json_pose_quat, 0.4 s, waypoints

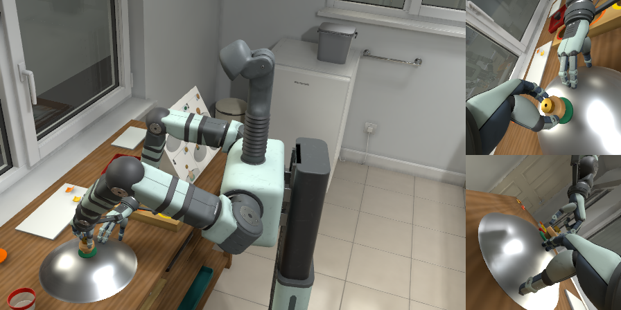R 486 -53 43, 22 44 -87, 39 78 49, 80, tips 13 -7 104, 20 86 105, 5 85 105, -8 33 56. L 530 42 112, -1 1 -100, -64 76 1, 37, tips 13 -15 104, 19 -65 105, 5 -64 105, -8 -34 54. Base. Camera 45 1143 1131, 5 -86 -51, -99 -10 7
{"right": {"position": [0.486, -0.053, 0.043], "rotation": [0.059, 0.221, 0.942, 0.246], "gripper": 0.080, "thumb": [0.013, -0.007, 0.104], "index": [0.020, 0.086, 0.105], "middle": [0.005, 0.085, 0.105], "ring": [-0.008, 0.033, 0.056]}, "left": {"position": [0.530, 0.042, 0.112], "rotation": [0.003, 0.343, -0.939, -0.005], "gripper": 0.037, "thumb": [0.013, -0.015, 0.104], "index": [0.019, -0.065, 0.105], "middle": [0.005, -0.064, 0.105], "ring": [-0.008, -0.034, 0.054]}, "base": [0.000, 0.000, 0.000]}

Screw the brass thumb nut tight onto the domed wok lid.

{"right": {"position": [0.484, -0.054, 0.035], "rotation": [0.052, 0.222, 0.946, 0.231], "gripper": 0.065, "middle": [0.005, 0.072, 0.106]}, "left": {"position": [0.532, 0.041, 0.113], "rotation": [-0.001, 0.688, -0.726, -0.006], "gripper": 0.036, "index": [0.019, -0.064, 0.105], "middle": [0.005, -0.063, 0.105], "ring": [-0.008, -0.034, 0.055]}}
